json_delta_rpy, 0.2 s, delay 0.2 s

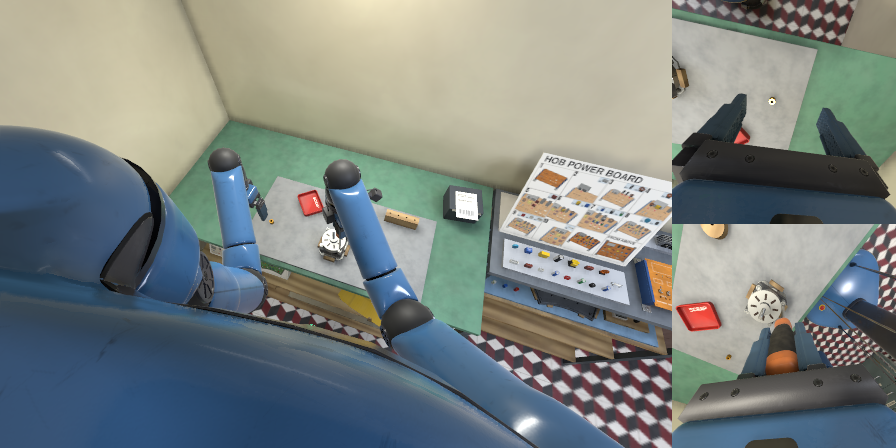R 435 176 230, 0 0 -100, -64 -77 0, 30. L 400 480 165, 0 0 -100, -10 99 0, 94. Base. Head 25 60. Camera 90 28 912, 45 21 -87, 43 -90 0

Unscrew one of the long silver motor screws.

{"right": {"position": {"x": 0.1, "y": 1.2, "z": 1.0}, "rotation": {"roll": 0.0, "pitch": -0.1, "yaw": -25.1}, "grip": 0.26}}
